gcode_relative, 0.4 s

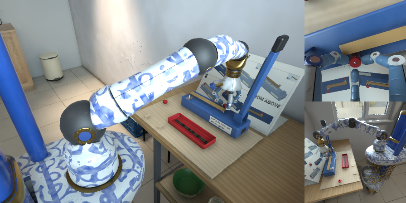R 674 -11 846, 0 0 -100, 73 68 0, 29, tips 0 -22 133, 19 11 133, -19 11 133. Base. Camera -44 -425 1355, 50 68 -54, 80 -60 -1

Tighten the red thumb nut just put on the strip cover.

G91 G1 X0.2 Y0.0 Z-1.0 A0.5 B-0.2 C47.6 S28.5
